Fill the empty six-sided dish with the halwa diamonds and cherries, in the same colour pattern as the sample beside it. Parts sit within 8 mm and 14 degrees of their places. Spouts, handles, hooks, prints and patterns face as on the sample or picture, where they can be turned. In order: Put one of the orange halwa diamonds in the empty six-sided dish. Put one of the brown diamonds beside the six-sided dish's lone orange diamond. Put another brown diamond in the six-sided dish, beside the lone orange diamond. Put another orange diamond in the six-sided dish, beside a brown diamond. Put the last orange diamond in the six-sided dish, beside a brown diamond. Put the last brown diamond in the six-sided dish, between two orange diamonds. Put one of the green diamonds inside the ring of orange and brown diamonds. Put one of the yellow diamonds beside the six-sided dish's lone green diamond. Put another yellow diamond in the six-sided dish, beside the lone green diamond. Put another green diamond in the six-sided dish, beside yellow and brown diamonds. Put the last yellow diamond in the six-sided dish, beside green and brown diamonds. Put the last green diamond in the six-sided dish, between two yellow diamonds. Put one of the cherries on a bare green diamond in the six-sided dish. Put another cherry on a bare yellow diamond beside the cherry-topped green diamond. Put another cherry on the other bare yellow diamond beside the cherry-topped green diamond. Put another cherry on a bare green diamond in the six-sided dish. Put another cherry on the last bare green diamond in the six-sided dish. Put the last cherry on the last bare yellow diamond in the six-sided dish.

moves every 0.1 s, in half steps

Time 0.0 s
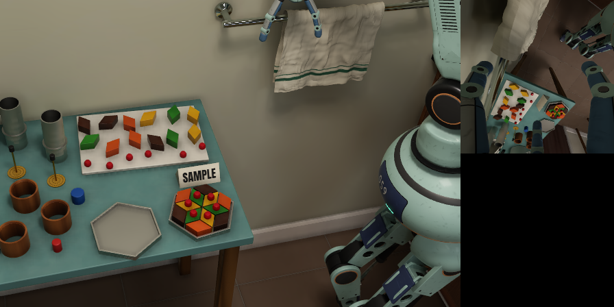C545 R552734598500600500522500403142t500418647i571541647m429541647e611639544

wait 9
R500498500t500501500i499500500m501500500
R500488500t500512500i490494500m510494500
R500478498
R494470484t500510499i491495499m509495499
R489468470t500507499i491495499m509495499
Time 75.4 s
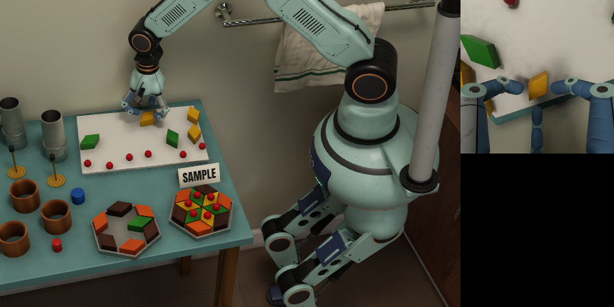C545 R466804587500600500424500565045t500469632i527515633m473515633e525680570

R500514500
hold
hold
R500504500500502500500
R500508500
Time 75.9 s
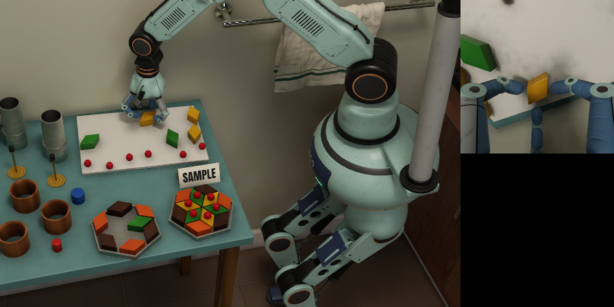C545 R466806587500600500425500566045t500469632i527515633m473515633e524682571

R500510500
R500508500
hold
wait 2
Rt500503500i496498500m505498500
hold
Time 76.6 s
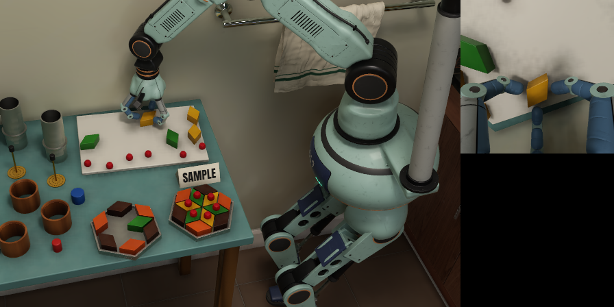C545 R466807587500600500425500566044t500470632i526515632m474515633e524683571

Ri496498500m505497500
Rt500505500i496498500m505497499
Ri496498500m505497500
Rt500504500i496498500m504497500
Rt500499500i499499499m501499499
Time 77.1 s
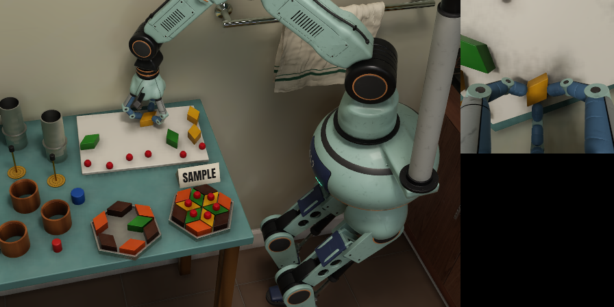C545 R466807587500600500425500566032t500475633i521513633m481512633e524683571

Rt500501499i497498498m503498497
Rt500502498i496497497m505497496
Rt500504498i495497497
Ri496497498m504497498
hold
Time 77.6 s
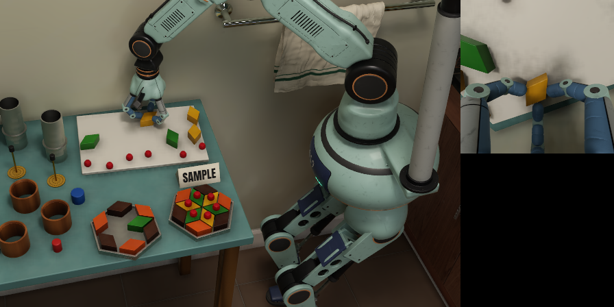C545 R466807587500600500425500566031t500474632i520513632m482512632e524683571

Rm503496499
hold
hold
R500490500i497495498
R500476498
R500458496500496502500
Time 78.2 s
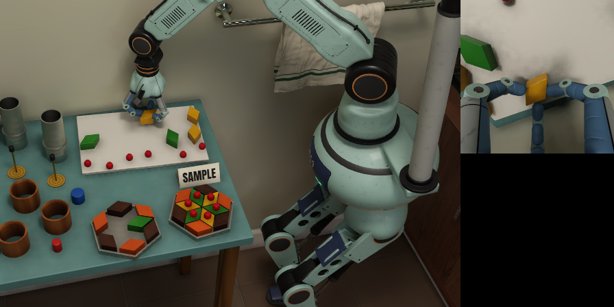C545 R466804587500600500425500566031t500474633i520512632m482511633e525681570

R498446488500492500500t500504498i498496498m501496498
R499452456500488500500i499497499m500497499
R495464424500486500500
R496480404500484500500
R494492396500482500500
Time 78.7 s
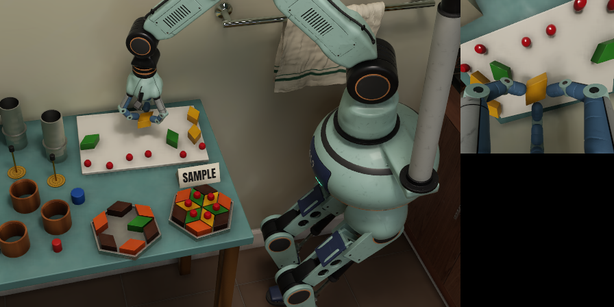C545 R465794570500600501417499556031t500474633i520512632m482510633e530674563

R494498396498482500500
R496500394498482498500
R496502394500482500500
R494500392500482500500
R496500394498482500500
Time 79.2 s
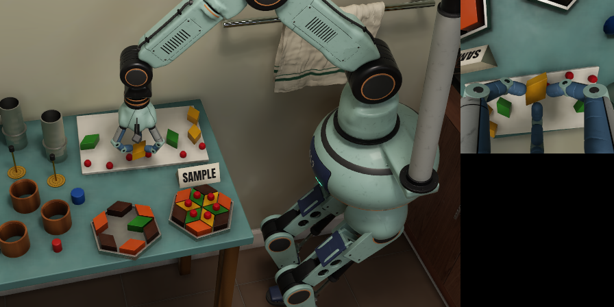C545 R463794541500600501409500541031t500474633i520512632m481510633e529675550

R496500394498482500500
R496500396498482500500
R496500394498482500500
R496504398500482500500
R496510406500482500500
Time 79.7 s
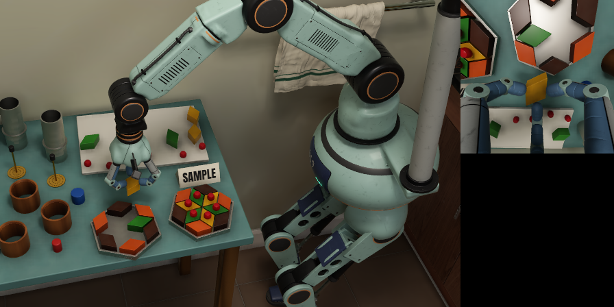C545 R462795512500600501403500524031t500474633i520512632m481510633e528680537

R495516422498484500500
R497524440498488500500
R499526466498492500500
R500524486
R500514498
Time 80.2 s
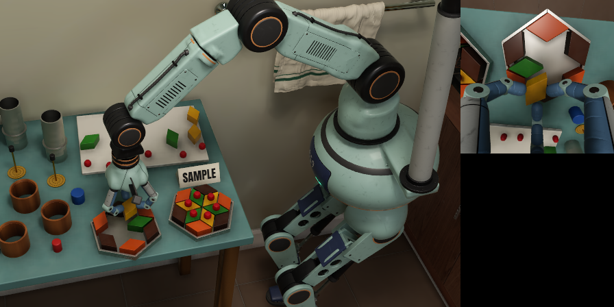C545 R461801501500600500401500516031t500474633i520512633m481510633e526687529

R500504500
hold
R500500500
hold
R500504502500498500500
R498508504500496500500
R498512502500496500500
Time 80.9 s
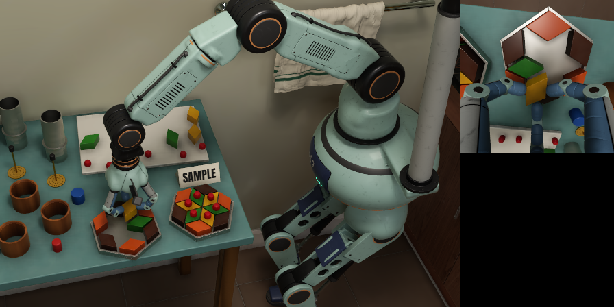C545 R461802502500600500401500515031t500474633i520512633m481510633e525688529

R500516500500496500500
R502520500
R500520500
R500518500
R500514500
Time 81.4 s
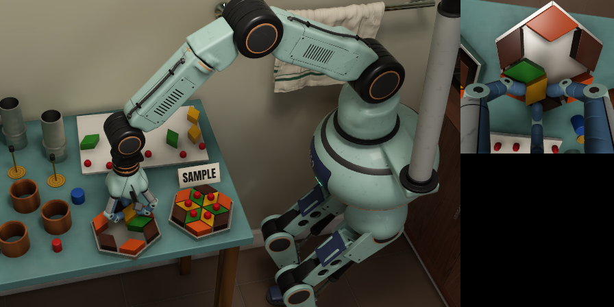C545 R461807502500600500401500513031t500474633i520512633m481510633e524691529

hold
R500502500
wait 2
Rt500502499i500499500m501499500
Rt500501500i499500500m501500500
Rt500498500i502501500m498501500
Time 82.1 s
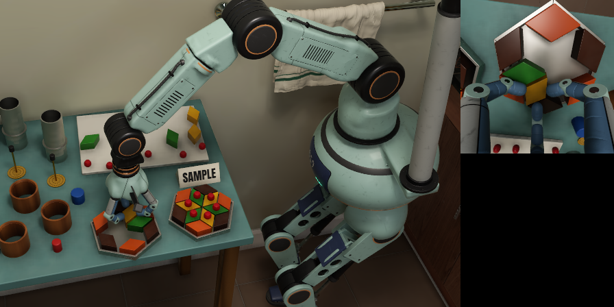C545 R461807502500600500401500513031t500474633i520512633m481511633e523691529

Rt500495500i504502500m496502500
Ri505503500m494503500
Rt500498500i504502500m495503500
R500498500t500499500i504502500m495503500
R500486500
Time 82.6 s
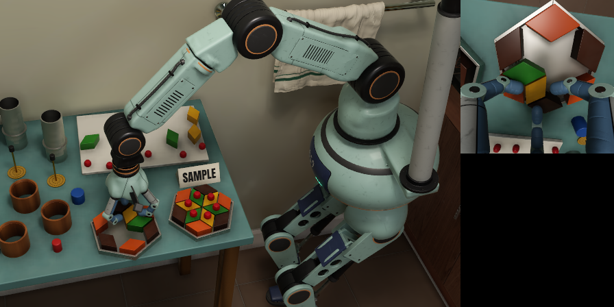C545 R461807502500600500401500513044t500469633i526515633m475514633e523691529

R502472504
R510460520502498502500
R519454542502496502500
R533466569500494500500
R545480589500494498500
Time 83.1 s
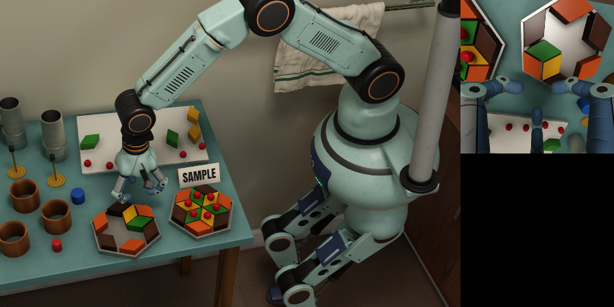C545 R467798513499600500400499510046t500469633i527516633m473515633e529681534

R548492599500494498500
R548498599500492500500
R548500601502492500500
R548500597502494498500
R548500597500494498500
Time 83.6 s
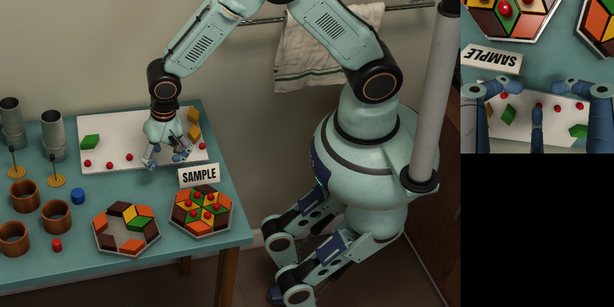C545 R480797539500600500400500503046t500469633i527516633m473515633e535669547

R548500601500492500500
R550500601502492500500
R550500599502494498500
R544506593502494498500
R541512587502494500500
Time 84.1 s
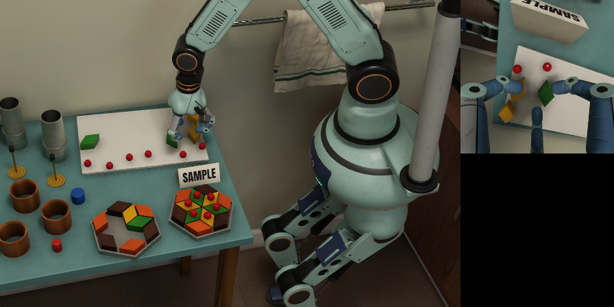C545 R493798566499600500400499497046t500469633i527516633m473515633e541663558

R533524565502494500500
R523532544502494498500
R512534524
R502526506
R500516500
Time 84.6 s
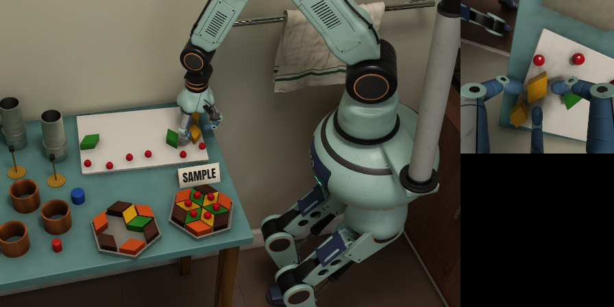C545 R498805574500600500400500493046t500469633i527516633m473515633e538666564

hold
hold
hold
R500506500t500504500i496497500m505497500
R500512500
R500510498500502500500i495497500m505497500
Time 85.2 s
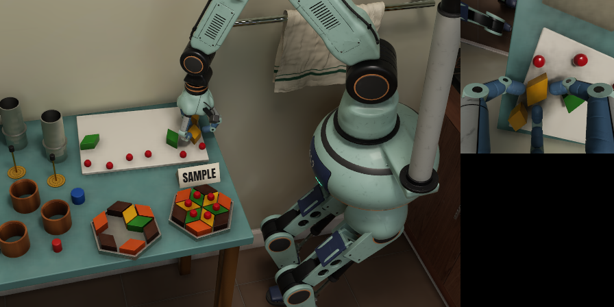C545 R498807574500600500400500494038t500472633i524513633m477513633e536667564

Rt500506500i495497500m505497500
Ri495498500m505497500
Ri495497500m505497500
Rt500500499i498498498m503498498
Rt500502497i495497496m505497495
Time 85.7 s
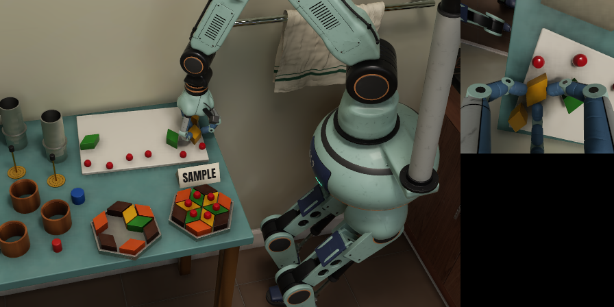C545 R498807574500600500400500494032t500474633i520512633m480511634e536668564

Ri495497496
Ri496497497m504497497
R500498500i497497498
R500488502
R500474500500498500500m502497499
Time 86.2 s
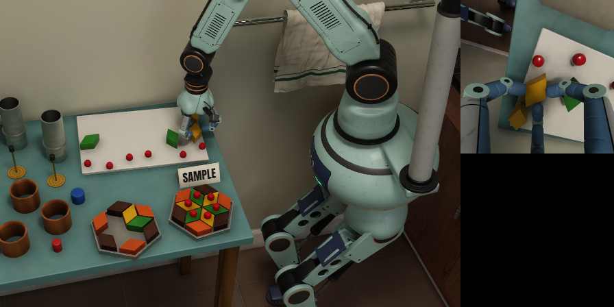C545 R498805574500600500400500494031t500473632i519512632m482511632e537667564

R498456494500494500500
R494444482500488500500
R483452452500482500500t500504498i499496499
R471468420500476500500
R466484399500474500500
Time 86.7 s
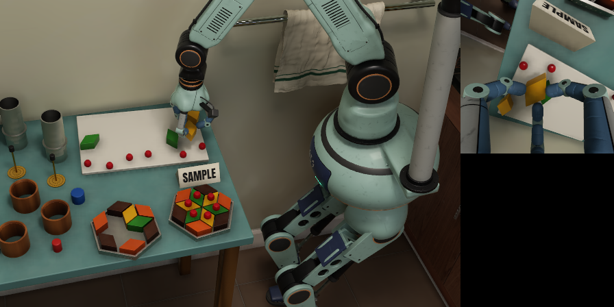C545 R493794561500600501402500478031t500473633i519511632m482511632e544661558

R464494395498474500500m501496499
R464500395498474500500
R464500395498474500500
R464500395498474500500
R464500393498474500500
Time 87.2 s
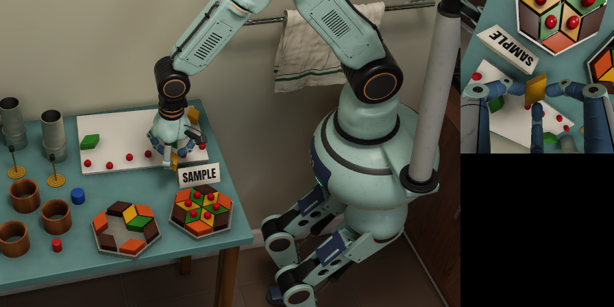C545 R483794533500600500411500455031t500473633i519511632m481511632e539666546

R464500395498474500500
R464500395500474502500
R464502393500472502500
R464502397498474500500
R464504397498474500500
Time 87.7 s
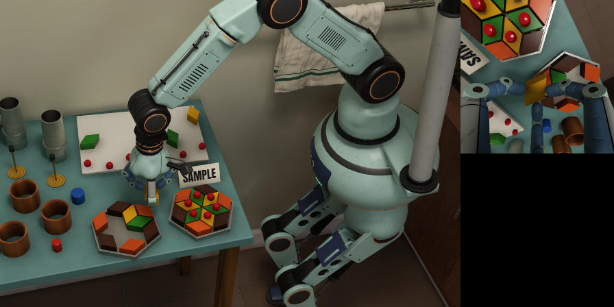C545 R473794504500600500425500434031t500473633i519511632m481510632e534675533

R466508403498474500500
R473516420498476500500
R479524438498482502500
R487528462500488502500
R494526484
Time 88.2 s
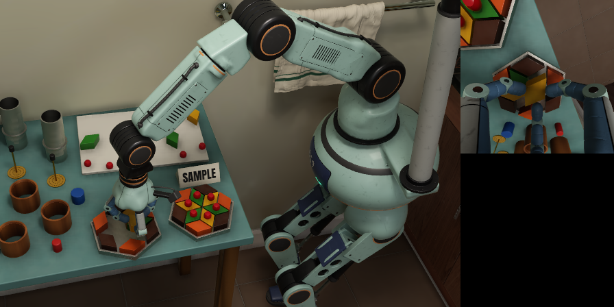C545 R467800487500600501437501422031t500473633i519511632m481510632e529687523

R500514496498498500500
R500504500
hold
hold
R500504500500498500500
R500508498500496500500
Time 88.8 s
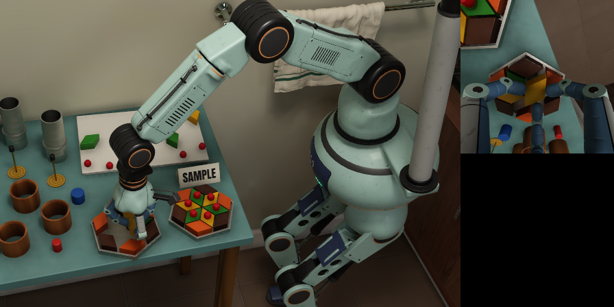C545 R467801487500600500438500422031t500473633i519511632m481510632e528689522

R500512498500494500500
R500514500500494502500
R500518500
R500520500
R500518500
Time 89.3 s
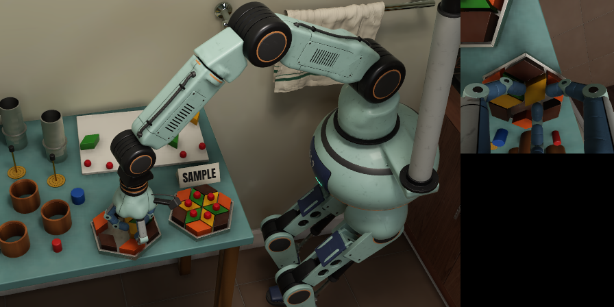C545 R467805486499600500441499420031t500473633i519511632m481510632e527691521

R500514500
hold
R500502500
hold
hold
Rt500502499i499498500m500498500
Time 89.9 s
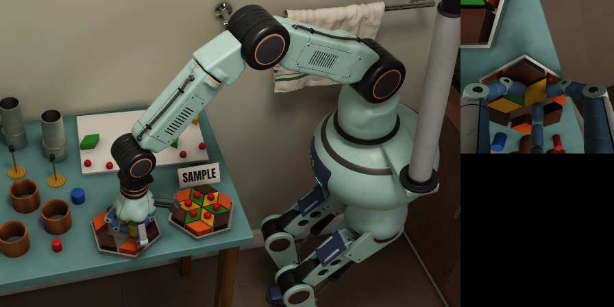C545 R467807486499600500441499420031t500473633i519511632m481510632e526692521

R500500500500498498500t500499500i499500500m501500500
Rt500498500i502501500m498501500
R500500500t500495500i504502500m496503500
Rt500497500i506503500m494504500
Rt500499500
